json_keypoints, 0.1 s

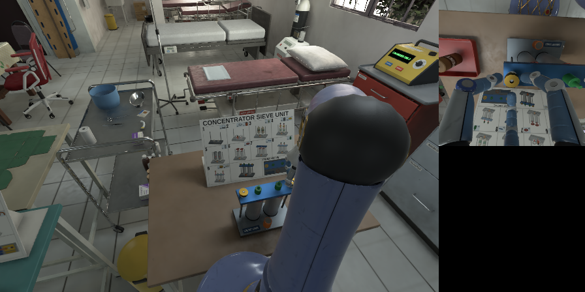R 374 -207 212, 0 0 -100, 46 89 0, 37, tips 0 -27 146, 23 13 147, -23 13 146. Base. Camera 20 132 761, 71 -16 -69, -23 -97 0
{"arm": {"points": [373.9, -207.7, 332.3, 360.9, -232.8, 212.3, 387.0, -182.2, 212.4], "thumb": [0.0, -26.5, 146.3], "index": [23.2, 12.9, 146.7], "middle": [-22.9, 12.8, 146.1]}, "base": [0.0, 0.0, 0.000]}

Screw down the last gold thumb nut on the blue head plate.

{"arm": {"points": [374.1, -207.6, 320.8, 375.0, -235.2, 200.8, 372.7, -179.5, 200.9], "thumb": [0.0, -25.6, 146.8], "index": [21.7, 12.4, 146.7], "middle": [-22.0, 12.4, 146.6]}, "base": [-0.1, 0.1, 0.000]}
